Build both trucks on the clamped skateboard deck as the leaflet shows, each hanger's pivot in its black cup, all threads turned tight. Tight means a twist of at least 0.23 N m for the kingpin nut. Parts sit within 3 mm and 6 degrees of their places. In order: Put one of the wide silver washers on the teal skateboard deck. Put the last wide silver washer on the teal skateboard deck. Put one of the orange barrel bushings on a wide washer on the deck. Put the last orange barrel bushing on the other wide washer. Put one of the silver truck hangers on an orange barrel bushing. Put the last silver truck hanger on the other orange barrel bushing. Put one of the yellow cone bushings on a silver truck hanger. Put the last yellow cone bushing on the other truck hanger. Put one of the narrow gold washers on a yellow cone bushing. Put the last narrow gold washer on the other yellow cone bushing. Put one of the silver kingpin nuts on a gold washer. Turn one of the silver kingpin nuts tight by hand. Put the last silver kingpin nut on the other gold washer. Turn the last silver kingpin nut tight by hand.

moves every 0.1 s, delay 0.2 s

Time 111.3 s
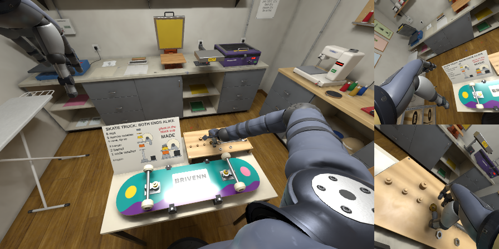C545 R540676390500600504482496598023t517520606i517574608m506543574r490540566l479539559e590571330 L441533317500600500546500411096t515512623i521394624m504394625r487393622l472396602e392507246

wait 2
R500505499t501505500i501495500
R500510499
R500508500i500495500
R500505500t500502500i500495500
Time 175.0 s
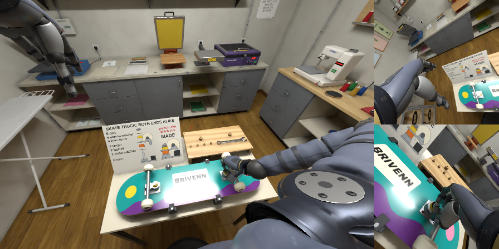C545 R552669334500600500468500595004t517534607i519561609m506544564r490541557l478541552e617563305 L441532317500600500546500411096t515512623i521394624m504394625r487393622l472396602e392507246

R501501499500531500500t505525482m500501500r500502499l500501499
R501501499500530499500
R500501499499527499500
R501501499499524500500e486511513
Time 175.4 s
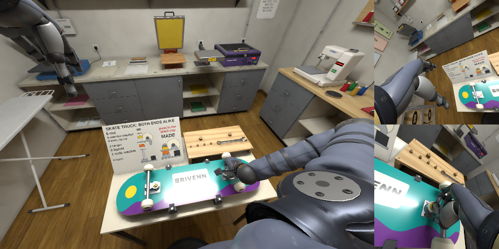C545 R552669334500600501513499599004t516534607i519561609m506545563r490543556l478542551e612570310 L441532317500600500546500411096t515512623i521394624m504394625r487393622l472396602e392507246

R501501499500519500500
R501501499500514499500
R501501499500509500500
R502501499500504500500
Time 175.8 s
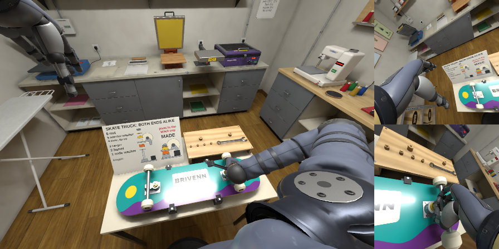C545 R552669334500600500540500592005t514534607i519561609m506545563r490543556l478542551e607574314 L441532317500600500546500411096t515512623i521394624m504394625r487393622l472396602e392507246

hold
hold
R501500500500500500500t509526481
hold
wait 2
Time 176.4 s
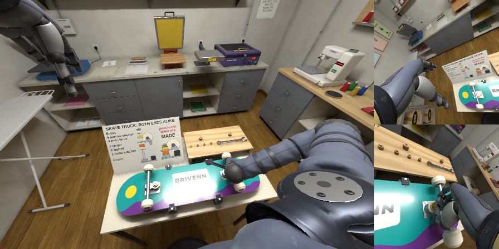C545 R552669334500600500542500591005t514534607i519561609m506545563r490543556l478542551e607575315 L441532317500600500546500411096t515512623i521394624m504394625r487393622l472396602e392507246

R500500500500500500500
hold
hold
hold
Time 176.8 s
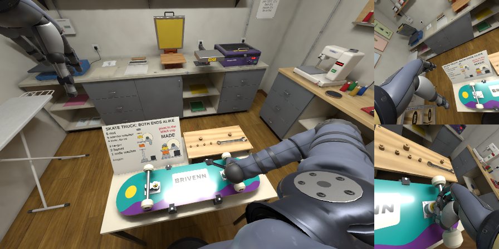C545 R552669334500600501541500591005t514534607i519561609m506545563r490543556l478542551e607575315 L441532317500600500546500411096t515512623i521394624m504394625r487393622l472396602e392507246

Rt507520488i503479486
Rt502506497i500493497
Rt500499500i500501500
Rt500498500i500503500
Rt500496500i500504500
Rt500495501i499505500m500500501
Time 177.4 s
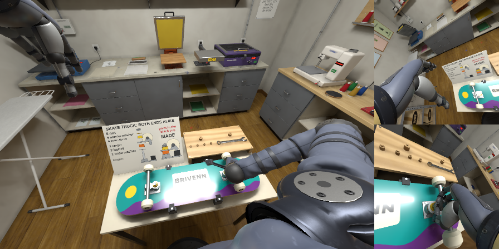C545 R552669334500600500542500591006t514533607i519561609m506545563r490543556l478542551e607575315 L441532317500600500546500411096t515512623i521394624m504394625r487393622l472396602e392507246

Rt502494501i499505499m500499505r500500503l500499501
Rt503496500m500498507r500499504l501498505
Rm500499507r500498507l500498504
Ri499500499m500500506r500499504l501499506
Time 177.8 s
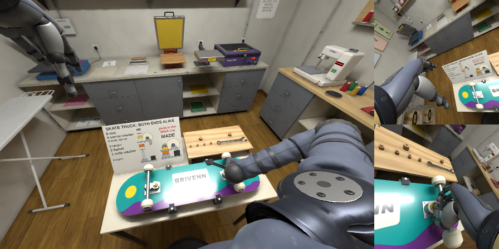C545 R552669334500600500542500591014t515527607i518568608m506544566r490543557l478541551e607575315 L441532317500600500546500411096t515512623i521394624m504394625r487393622l472396602e392507246

Rr500500503
Rr500500502l501499504
Rm500500501r500500502l500500502
Rl500500501
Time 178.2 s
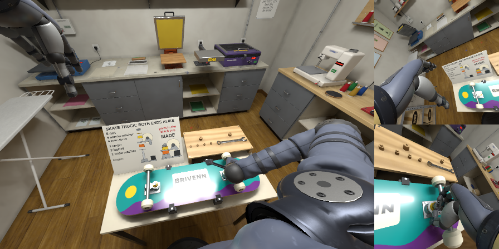C545 R552669334500600501542500591016t517525607i517568607m506544573r490542564l479539558e607575315 L441532317500600500546500411096t515512623i521394624m504394625r487393622l472396602e392507246

Rr500499501
R500498500t500495499i499505500
R501490499500502500500t499487504i498513505r500499501
R502479499t497485509i498514509
R501467501t498489508i499511508
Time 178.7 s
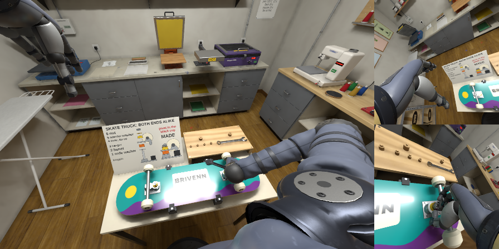C545 R552667334500600500543500590024t516520607i516574609m506544574r490541565l479539559e607574314 L441532317500600500546500411096t515512623i521394624m504394625r487393622l472396602e392507246

R500457504
R498449511t499499501
R497448517t500500501
R496452521t501500500
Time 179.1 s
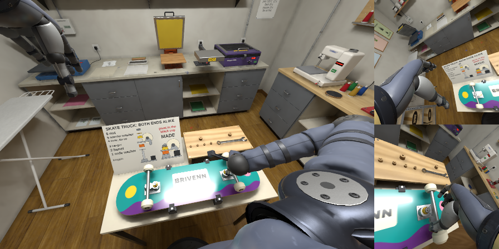C545 R552649336500600501544500590040t514509615i515585617m506544574r490540566l479539559e613565310 L441532317500600500546500411096t515512623i521394624m504394625r487393622l472396602e392507246

R495459521
R497469517
R498478511
R499489506
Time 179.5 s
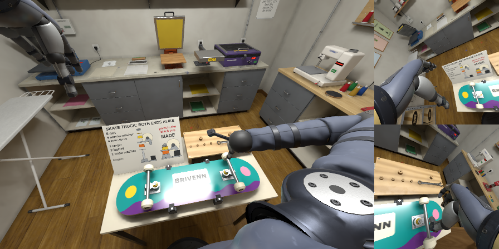C545 R550631344500600500543500590040t515509615i515585617m506544574r490540566l479539559e616560307 L441532317500600500546500411096t515512623i521394624m504394625r487393622l472396602e392507246

hold
R500500500
hold
hold
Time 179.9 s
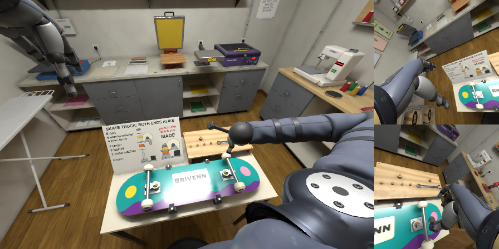C545 R550628346500600500544500590040t515509615i515585617m506544574r490540566l479539559e616559307 L441532317500600500546500411096t515512623i521394624m504394625r487393622l472396602e392507246

hold
hold
hold
hold
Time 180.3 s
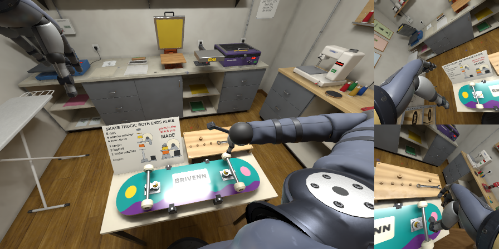C545 R550628346500600500544500590040t515509615i515585617m506544574r490540566l479539559e616559307 L441532317500600500546500411096t515512623i521394624m504394625r487393622l472396602e392507246

hold
hold
hold
hold
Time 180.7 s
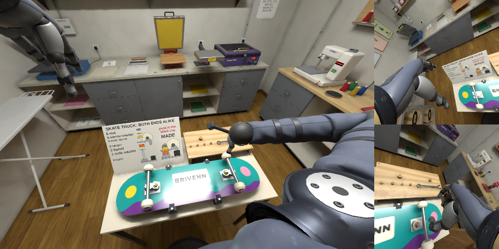C545 R550628346500600500544500590040t515509615i515585617m506544574r490540566l479539559e616559307 L441532317500600500546500411096t515512623i521394624m504394625r487393622l472396602e392507246

done
